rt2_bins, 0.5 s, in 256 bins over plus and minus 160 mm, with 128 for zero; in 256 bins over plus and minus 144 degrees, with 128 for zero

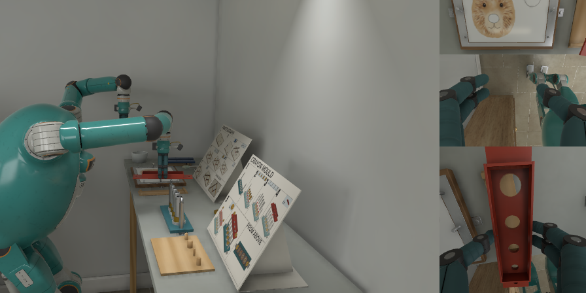R 465 125 911, 0 0 -100, -10 -99 0, 46, tips 0 -31 145, 12 32 146, -12 32 147. L 303 360 1044, 0 -1 -100, 0 -100 1, 70, tips 0 44 146, 12 -43 147, -12 -43 147. Camera 304 -1698 1392, 21 96 -19, 98 -21 4

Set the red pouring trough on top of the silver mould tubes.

0 117 67 175 128 128 108 191 128 126 129 128 129 128 128 129 128 128 128 128 128 128 128 114 128 128 128 128 128 128 128 128 128
